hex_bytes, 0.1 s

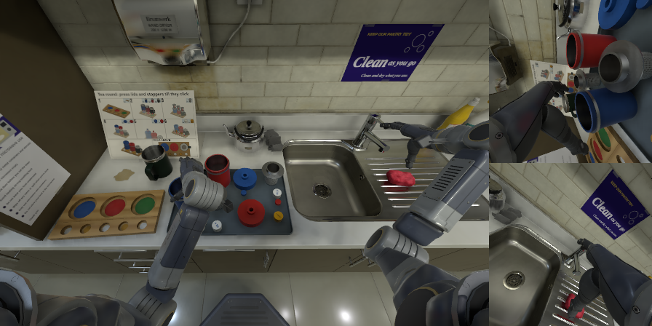R 483 428 428, 0 98 21, -1 -21 98, 96, tips -12 -11 117, 26 138 102, 4 140 113, -16 134 108, -36 121 88. L -209 502 354, -72 68 13, -17 0 -98, 96, tips 15 18 120, 21 -112 120, 4 -113 122, -12 -113 118, -28 -108 100. Base. Head 0 49. Camera 651, 0 75 66, 100 0 0

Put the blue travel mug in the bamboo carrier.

800800800800800800000800800800800800800800800800800800800800800800800800800800800800000800800800800800800800800800800800800800800800800800800800800
